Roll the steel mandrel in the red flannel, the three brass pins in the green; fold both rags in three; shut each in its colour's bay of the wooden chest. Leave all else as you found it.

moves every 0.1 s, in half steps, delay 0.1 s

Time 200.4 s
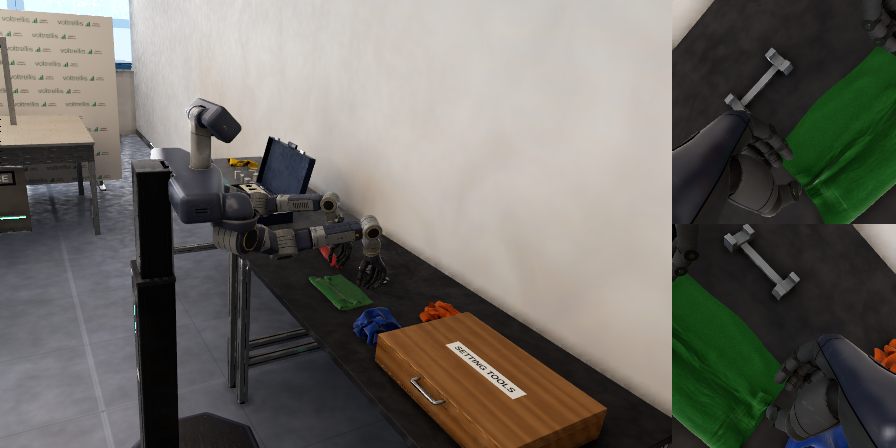C520 R541711685469594484571534562024t515527624i521566625m504566625r487567621l473569609e466672666 L516711728469594483410466475024t515473624i521434625m504434625r487433622l473431609e435669755

R491476495505500488500 L491474495508500488500
R494482495505500491500 L493482496505500491500
R497490495 L496490496
hold
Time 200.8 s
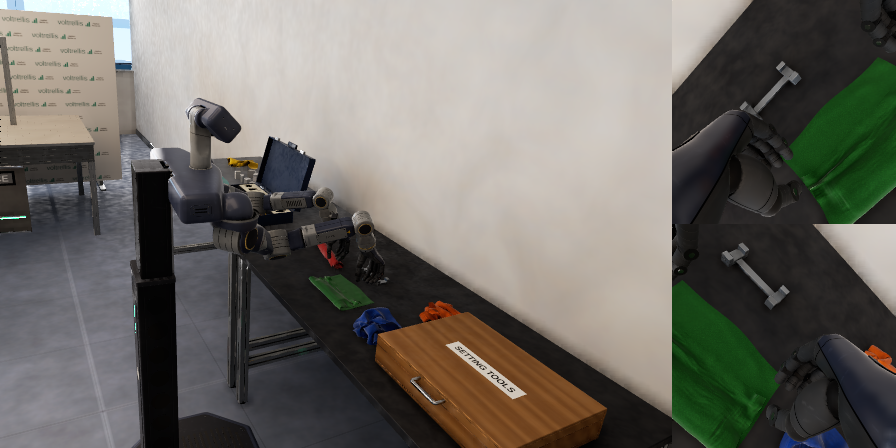C520 R540706685477597488573525563024t515527624i521566625m504566625r487567621l473569609e462673667 L515707728477597488407475473024t515473624i521434625m504434625r487433622l473431609e432670757

hold
R486498498501502496500t500495500i500505500m500505500r500505500l500505500 L488492505503500497500e491492510
R469498496504504493500t500487500i500514500m500514500r500512501l500512500 L472482513502500494500e473496519
R452500494506506487500t500479500i500521500m500521500r501516501l499521500 L454474521504500493500
